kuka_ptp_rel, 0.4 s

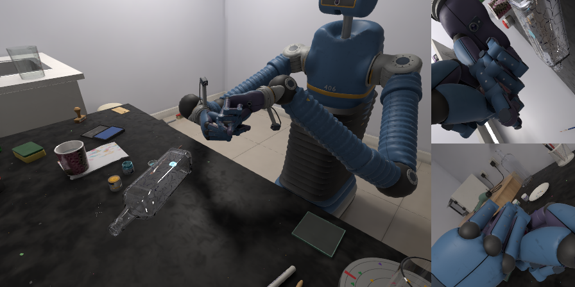R joints 78 19 -42 78 111 -48 43, 896 84 177, -41 91 1, 91 41 -9, 0, tips 16 43 145, 16 52 137, 6 35 71, -9 36 58. L joints 75 20 -41 103 6 -64 -44, 963 92 196, 88 44 -16, -45 89 1, 0, tips 14 -37 145, 16 -48 137, 6 -39 68, -9 -36 57. Torso joints 136. Camera 1340 444 459, -59 -63 -50, -72 69 -1

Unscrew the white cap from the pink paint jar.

R: PTP_REL {A1 -0.47, A2 -0.21, A3 0.28, A4 -0.14, A5 0.33, A6 0.00, A7 -0.32}
L: PTP_REL {A1 0.31, A2 -0.99, A3 0.22, A4 -0.27, A5 -1.53, A6 -2.53, A7 1.09}
